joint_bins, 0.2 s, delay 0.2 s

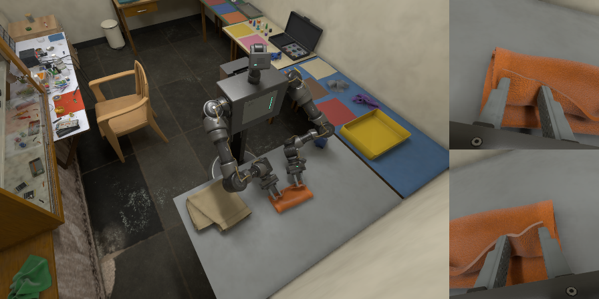R joints 64 12 -111 108 -64 -96 -4, 511 -71 808, 89 8 -45, 5 -100 -6, 34. L joints 51 25 -121 111 79 -61 -143, 517 106 808, 87 -20 -45, -19 -98 6, 34. Torso joints 733. Base. Camera 791 -600 2038, -49 28 -83, 49 87 1

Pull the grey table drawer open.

128 128 128 128 128 128 128 79 127 129 129 128 126 129 128 79 128 128 128 128
